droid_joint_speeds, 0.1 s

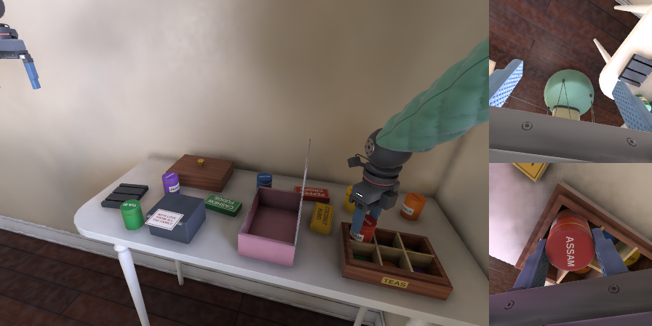R joints 34 91 -80 90 91 -44 -30, 444 -828 83, -1 0 -100, 48 -88 -1, 51. L joints 58 39 -61 106 68 -103 58, 751 156 351, 0 0 -100, 0 -100 0, 110. Torso joints 889. Base. Camera -23 -516 505, 88 -2 -47, -1 -100 1

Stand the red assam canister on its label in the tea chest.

[-0.03, -0.05, -0.01, -0.05, -0.01, 0.03, 0.00, 0.62, 0.00, 0.01, 0.00, 0.01, 0.00, 0.00, 0.00, 0.00, 0.001, 0.000, 0.000, 0.00]
